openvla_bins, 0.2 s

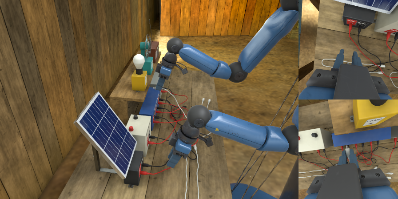R 49 -64 1169, -30 80 52, 14 -51 85, 12. L 85 228 873, -34 77 53, 17 -51 84, 28. Base. Camera 769, -1 -86 -51

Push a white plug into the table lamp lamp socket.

114 121 128 128 131 130 1 128 128 128 128 128 128 77 128 128 128
